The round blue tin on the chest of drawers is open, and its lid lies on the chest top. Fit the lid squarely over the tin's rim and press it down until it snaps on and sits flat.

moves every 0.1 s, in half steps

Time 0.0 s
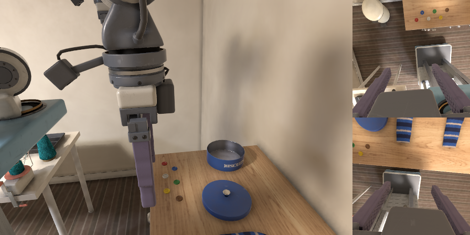C524 R488550309500600500511500401080e433442289 L451520412500600500511500401080e393437371

hold
L510508492
L527520481500500500496
L551536466
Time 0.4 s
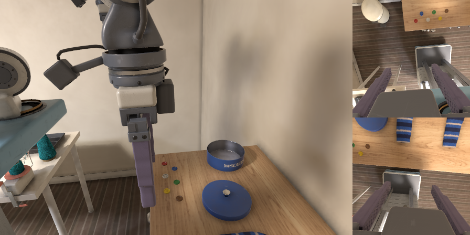C524 R488550309500600500511500401080e433442289 L453522411500600500511500401076e394437371

L570548454500500500495
L586560444
L596568438
L603574433
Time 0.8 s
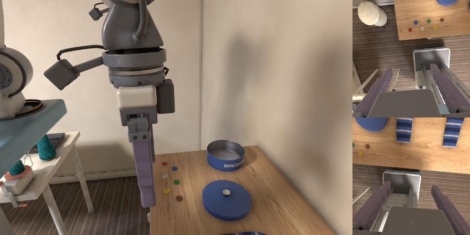C524 R488550309500600500511500401080e433442290 L468532402499600500511500401074e404438376

L604576431499500498496
L604578431
L605578433
L605580433
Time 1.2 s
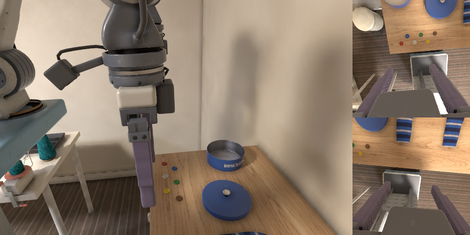C524 R488550309500600500511500401080e433442289 L485545391499600500511500401070e422442378

L605582433499500498496
L601584434
L601586434
L600588437
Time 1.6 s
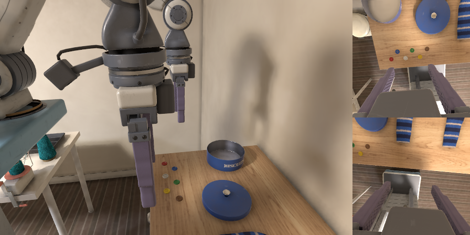C524 R488550309500600500511500401080e433442289 L502559380499600500511500401066e440451376

L598590437499500498496
L597592440
L593596441
L590602443
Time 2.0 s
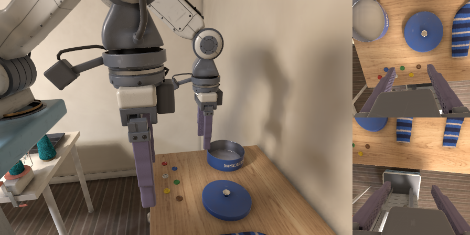C524 R488550309500600500511500401080e433442289 L518574369499600500511500401062e457465371

L585608447499500498496
L574608453
L561604462
L542590476
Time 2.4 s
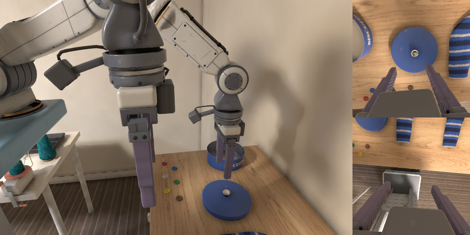C524 R488550309500600500511500401080e433442289 L530592362499600500511500401058e469484366

L525574486
L512550493
hold
L504510499
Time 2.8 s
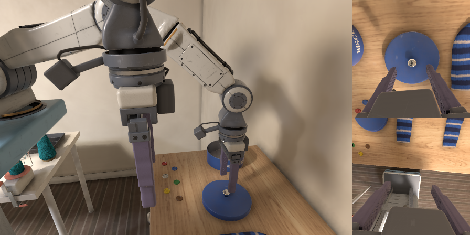C524 R488550309500600500511500401080e433442289 L532600360500600500511500401058e473493365

hold
hold
hold
L498520501500500500493
L497540499500500500488
